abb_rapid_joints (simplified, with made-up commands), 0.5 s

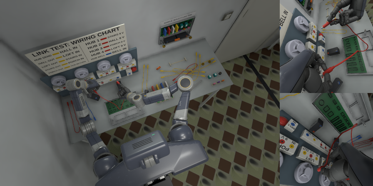R joints 28 102 -104 109 39 -50 -79, 565 -8 322, 97 26 -1, -7 25 -97, 0, tips 15 37 124, 16 54 126, 6 45 64, -10 42 57, -21 41 52. L joints 15 71 -20 59 48 -110 -46, 597 179 313, -8 16 -98, -42 89 17, 1, tips 18 -35 106, 19 -56 108, 7 -45 62, -10 -43 56, -22 -42 51. Torso joints 691. Base. Camera 40 14 1474, 34 -11 -93, -36 -93 -3
T_ROB_R: MoveAbsJ [27.5,101.8,-103.9,109.2,39.5,-50.5,-78.7], v10, fine, tool0;
T_ROB_R: g_MoveTo 0.0;
T_ROB_R: Set_thumb [15.0,37.0,124.4];
T_ROB_R: Set_index [16.2,53.7,125.9];
T_ROB_R: Set_middle [6.2,44.8,63.9];
T_ROB_R: Set_ring [-9.6,42.2,57.5];
T_ROB_R: Set_little [-21.5,40.9,52.1];
T_ROB_L: MoveAbsJ [14.8,71.0,-20.0,59.3,48.0,-109.8,-46.3], v10, fine, tool0;
T_ROB_L: g_MoveTo 1.2;
T_ROB_L: Set_thumb [18.2,-34.6,106.4];
T_ROB_L: Set_index [18.6,-56.4,107.6];
T_ROB_L: Set_middle [6.6,-45.4,62.5];
T_ROB_L: Set_ring [-9.6,-42.8,55.8];
T_ROB_L: Set_little [-21.8,-41.9,50.9];
Set_torso [690.7];
Set_base [0.0,0.0,0.0];

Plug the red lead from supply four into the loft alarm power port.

T_ROB_R: MoveAbsJ [27.7,101.7,-103.9,109.2,39.4,-50.3,-78.7], v300, fine, tool0;
T_ROB_R: Set_thumb [15.7,44.3,122.1];
T_ROB_R: Set_index [17.2,44.9,122.9];
T_ROB_R: Set_middle [6.1,45.0,64.4];
T_ROB_R: Set_ring [-9.7,42.3,57.3];
T_ROB_R: Set_little [-21.2,40.9,52.0];
T_ROB_L: MoveAbsJ [14.7,71.1,-20.1,59.2,48.0,-109.8,-46.3], v400, fine, tool0;
T_ROB_L: g_MoveTo 0.0;
T_ROB_L: Set_thumb [18.2,-39.3,104.6];
T_ROB_L: Set_index [19.4,-51.3,104.7];
T_ROB_L: Set_middle [6.6,-44.7,62.7];
T_ROB_L: Set_ring [-9.7,-43.0,55.7];
T_ROB_L: Set_little [-21.5,-41.9,50.9];
Set_base [-11.9,21.3,12.0];
